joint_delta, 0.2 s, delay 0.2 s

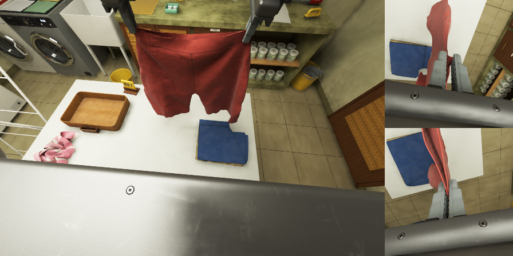R joints 135 11 -127 91 -56 35 -100, 581 -123 564, 17 7 -98, 99 -1 17, 4. L joints 136 22 -127 92 -68 33 65, 580 232 577, 17 0 -99, 99 0 17, 9. Torso joints 939. Base. Head 5 62. Camera 115 6 816, 47 4 -88, 9 -100 0

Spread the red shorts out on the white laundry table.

R487481484463450438448501 L476471509468529442515496 B500500500 E500500
